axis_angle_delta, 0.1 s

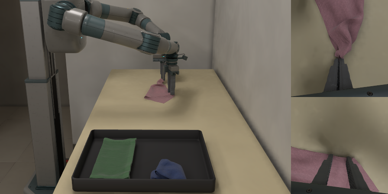R 614 50 17, 0 0 -100, 27 -96 0, 37. L 571 278 30, 0 0 -100, -100 1 0, 2. Base. Camera 518 -1888 653, -3 94 -33, 100 3 -1

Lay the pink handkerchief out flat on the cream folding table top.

right position: 0.0 0.0 -0.3; rotation: 0.19 -0.80 -0.57 0.1
left position: 0.0 0.0 0.0; rotation: 0.96 0.04 0.28 0.1; gripper: 0.0
base: 0.0 0.0 0.0
